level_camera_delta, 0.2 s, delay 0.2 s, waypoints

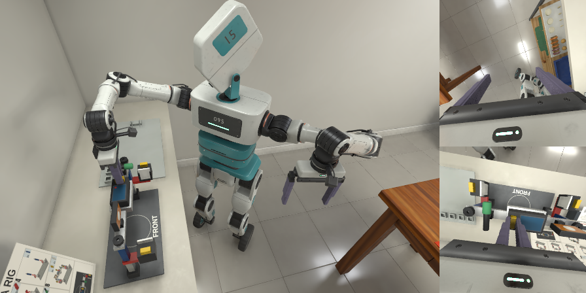R -340 674 558, 0 100 0, 25 0 -97, 15. L 311 640 459, 0 100 0, -100 0 -2, 128. Base. Camera 989, 3 67 74, 100 -4 0

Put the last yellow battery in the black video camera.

R503483500499500499512 L500500500 B500500500
